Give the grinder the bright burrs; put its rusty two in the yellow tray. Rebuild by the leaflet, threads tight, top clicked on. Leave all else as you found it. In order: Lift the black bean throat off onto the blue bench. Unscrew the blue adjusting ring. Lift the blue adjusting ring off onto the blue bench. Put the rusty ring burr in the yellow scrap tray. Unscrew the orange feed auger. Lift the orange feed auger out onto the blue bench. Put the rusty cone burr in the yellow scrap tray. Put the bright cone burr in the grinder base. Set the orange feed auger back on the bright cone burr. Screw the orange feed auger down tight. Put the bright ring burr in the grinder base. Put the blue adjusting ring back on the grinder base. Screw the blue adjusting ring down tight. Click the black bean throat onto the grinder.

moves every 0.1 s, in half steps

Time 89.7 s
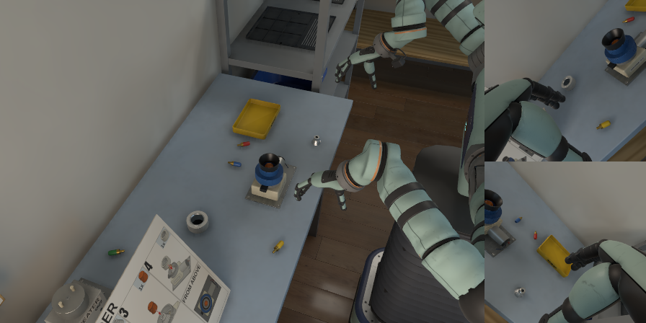C546 R570678492500600500408500539081t513490603i518589604m503590605e619633553 L536692401500600500592500461081t513510603i518411604m503410605e586654323

R503498500 L503496500
R503490500e506486498 L503490500
R506476501e515462494 L506476501e503478500
R507460500501500502500e523442491 L507460500501500502500e504460499
R507448500e523434488 L507448500e508440501
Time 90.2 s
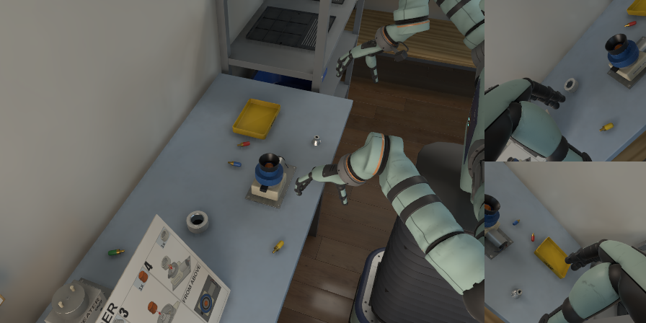C546 R570674492500600501408500539081t513490603i518589604m503590605e622625551 L536687401500600500592500461081t513510603i518411604m503410605e587650323

R506446501e522436489 L504444499e508432504
R504454502e519444491 L503452500e508432504
R500458503e514450492 L501456502e508432504
R498458504e514450492 L501458502e509430506
R500464503e511452492 L501464502e510428507
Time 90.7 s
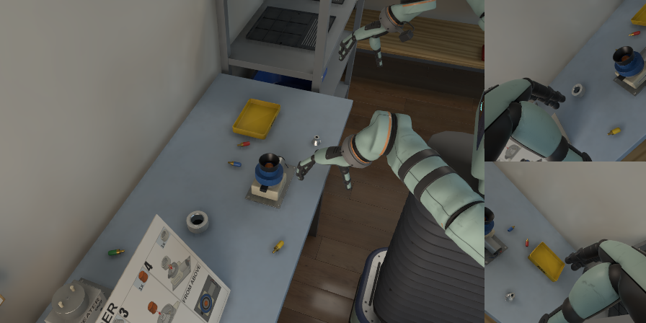C546 R570661492500600501408500539081t513490603i518589604m503590605e628609549 L536674401500600501592500461081t513510603i518411604m503410605e590632324

R501478502e505460494 L501478502e510426510
Re502480496 L503490500500500500500
hold
R501500502 L501498502
hold
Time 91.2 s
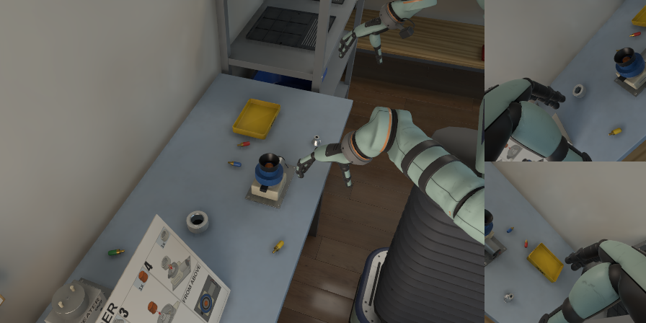C546 R569658492500600501408500539081t513490603i518589604m503590605e628604548 L536672401500600500592500461081t513510603i518411604m503410605e591623325

hold
hold
hold
Ri501500500m501500500
Ri502500500
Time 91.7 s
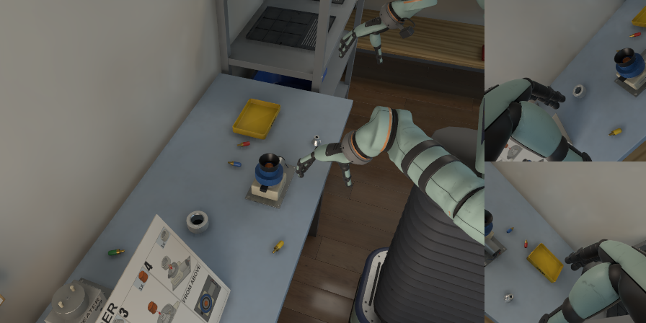C546 R570658492500600501408500539081t513490603i518589604m504590605e628603548 L536672401500600500592500461081t513510603i518411604m503410605e591623325

R503498500499500498500m502500500
hold
hold
hold
hold
B501502500
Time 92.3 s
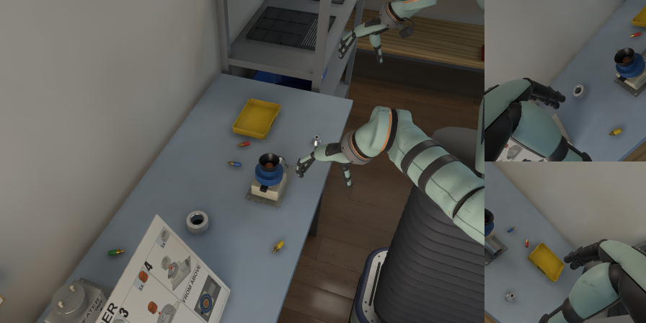C546 R570658492501600500408501539081t513490603i520589604m506590605e628604548 L536672401500600500592500461081t513510603i518411604m503410605e591623325

B504508500
R500496500 B508517501
B512527502
B517536502
B521544502
